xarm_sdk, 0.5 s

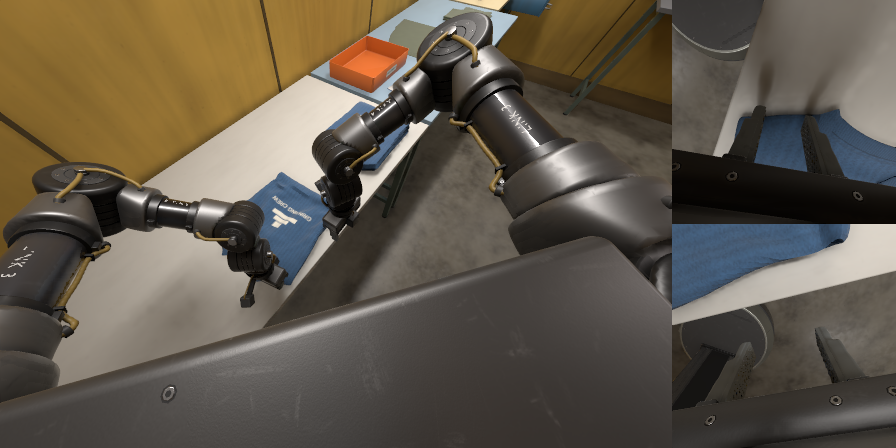R 423 -121 902, 4 -6 -100, 63 -78 7, 64. L 342 115 827, 0 0 -100, 64 77 0, 39. Base. Head -15 60. Camera 115 -17 1491, 48 -13 -87, -26 -97 0
right.set_servo_cartesian([423.4, -120.7, 902.1, 176.0, 0.1, 38.9])
right.set_gripper_position(497)
left.set_servo_cartesian([341.7, 115.1, 827.1, 179.9, 0.0, 140.5])
left.set_gripper_position(299)
base.move(0.0, 0.0, 0.0)
head.move(-15.0, 60.1)

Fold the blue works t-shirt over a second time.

right.set_servo_cartesian([423.3, -120.8, 902.2, 176.0, 0.0, 38.9])
left.set_servo_cartesian([345.1, 115.4, 812.0, 179.9, -0.1, 141.1])
base.move(-0.1, 0.0, 0.0)
